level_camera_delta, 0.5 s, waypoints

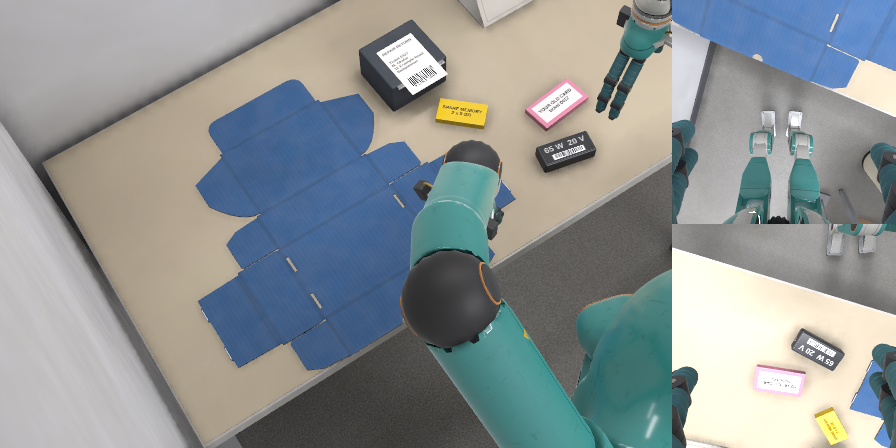R 356 1306 944, 0 100 0, -63 0 -78, 126, tips 0 -75 146, 12 74 147, -12 74 147. L 75 1284 632, 0 100 0, 63 0 78, 126, tips 0 75 145, 12 -74 147, -12 -74 147. Base. Camera 2315, -8 88 47, 100 9 0

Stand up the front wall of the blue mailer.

L494509597521447477500 B500500500
